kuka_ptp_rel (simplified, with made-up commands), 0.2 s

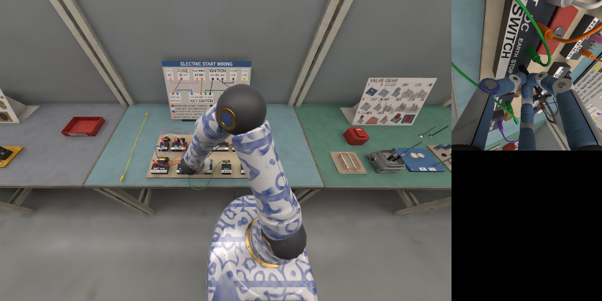R joints -30 34 24 128 -89 39 140, 410 256 77, 51 -9 -86, 84 -16 51, 0, tips 0 -9 147, 6 3 145, -6 4 144. Torso joints 576. Base. Head 0 55. Camera 12 151 769, 57 0 -82, 0 -100 0

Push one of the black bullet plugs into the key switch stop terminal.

SET_index({index_x 8.0, index_y 2.5, index_z 3.3})
SET_middle({middle_x -8.8, middle_y 2.8, middle_z 4.8})
